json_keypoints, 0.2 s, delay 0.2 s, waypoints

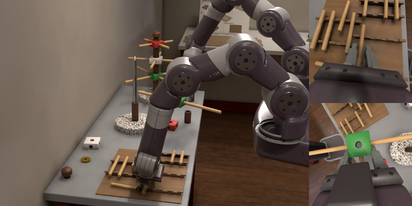R 477 -151 186, 6 50 -87, 99 -11 0, 57. L 462 168 21, 29 -66 -70, -96 -25 -16, 24. Base. Camera -26 1217 763, 38 -84 -38, -91 -41 1
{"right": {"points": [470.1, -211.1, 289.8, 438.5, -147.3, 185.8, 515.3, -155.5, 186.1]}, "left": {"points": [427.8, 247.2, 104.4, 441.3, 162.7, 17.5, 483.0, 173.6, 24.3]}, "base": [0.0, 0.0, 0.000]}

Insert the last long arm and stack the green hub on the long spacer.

{"right": {"points": [471.2, -211.0, 289.7, 444.5, -147.6, 185.8, 511.4, -154.8, 185.9]}, "left": {"points": [428.5, 246.9, 102.5, 452.6, 165.6, 17.0, 471.8, 170.5, 20.2]}, "base": [0.0, 0.6, 0.000]}
